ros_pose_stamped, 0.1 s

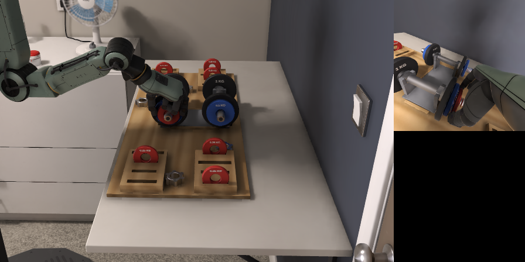R 465 -238 98, 17 26 -95, 84 -54 0, 45, tips 18 11 149, 19 97 150, 8 54 76, -13 52 68. Base. Camera -144 -1385 738, 46 75 -48, 85 -52 1
pose: {position: {x: 0.4653, y: -0.2382, z: 0.0979}, orientation: {x: -0.866, y: -0.475, z: -0.139, w: 0.076}}
gripper: {position: 0.0450}
thumb: {thumb_x: 0.0184, thumb_y: 0.0114, thumb_z: 0.1488}
index: {index_x: 0.0187, index_y: 0.0970, index_z: 0.1501}
middle: {middle_x: 0.0079, middle_y: 0.0541, middle_z: 0.0756}
ring: {ring_x: -0.0134, ring_y: 0.0520, ring_z: 0.0675}
base: {forward: 0.0000, left: 0.0000, turn_left: 0.000}

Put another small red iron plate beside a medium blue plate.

pose: {position: {x: 0.4627, y: -0.2412, z: 0.1002}, orientation: {x: -0.866, y: -0.475, z: -0.139, w: 0.076}}
gripper: {position: 0.0456}
thumb: {thumb_x: 0.0184, thumb_y: 0.0104, thumb_z: 0.1488}
index: {index_x: 0.0192, index_y: 0.0979, index_z: 0.1501}
middle: {middle_x: 0.0079, middle_y: 0.0538, middle_z: 0.0758}
ring: {ring_x: -0.0134, ring_y: 0.0521, ring_z: 0.0676}
